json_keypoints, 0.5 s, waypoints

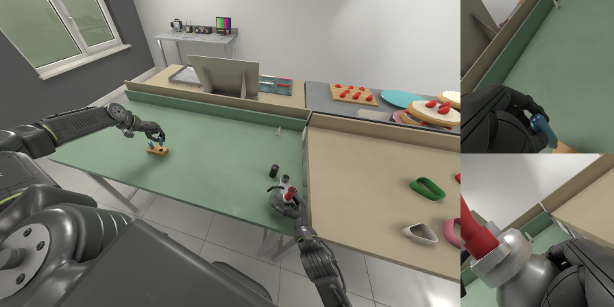R 420 -15 881, 33 92 -20, 94 -34 1, 66, tips 14 0 104, 18 78 105, 4 79 105, -10 79 102, -22 76 91. L 432 565 907, 0 0 -100, -94 34 0, 0, tips 13 -38 101, 24 -59 106, 5 -41 100, -8 -33 50, -18 -33 45. Base. Head 27 48. Camera 120 38 1395, 60 30 -75, 45 -89 0
{"right": {"points": [379.7, -125.1, 905.0, 379.4, -0.1, 880.5, 460.1, -29.2, 881.1], "thumb": [13.5, 0.2, 104.4], "index": [18.1, 78.3, 105.3], "middle": [4.0, 78.8, 105.4], "ring": [-9.8, 79.3, 102.3], "little": [-21.9, 76.1, 91.2]}, "left": {"points": [432.3, 564.7, 1027.3, 422.8, 568.1, 907.3, 441.6, 561.3, 907.3], "thumb": [13.1, -37.5, 101.0], "index": [23.6, -58.8, 106.3], "middle": [4.5, -40.8, 100.5], "ring": [-8.3, -33.3, 49.7], "little": [-17.8, -32.8, 44.9]}, "base": [0.0, 0.0, 0.000], "head": [0.464, 0.842]}

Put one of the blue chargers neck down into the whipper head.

{"right": {"points": [380.3, -125.4, 902.2, 386.8, -2.8, 877.7, 453.8, -27.1, 877.6], "thumb": [11.6, 50.2, 91.4], "index": [15.9, 47.5, 102.2], "middle": [3.4, 63.9, 104.4], "ring": [-9.2, 71.3, 103.0], "little": [-21.8, 73.6, 92.0]}, "left": {"points": [437.3, 426.5, 1070.1, 427.8, 429.8, 950.1, 446.6, 422.9, 950.1], "thumb": [13.2, -30.0, 103.2], "index": [19.4, -50.0, 104.1], "middle": [5.4, -52.8, 105.7], "ring": [-8.4, -33.4, 48.9], "little": [-18.1, -34.6, 44.3]}, "base": [0.2, -0.5, 0.000], "head": [0.448, 0.842]}
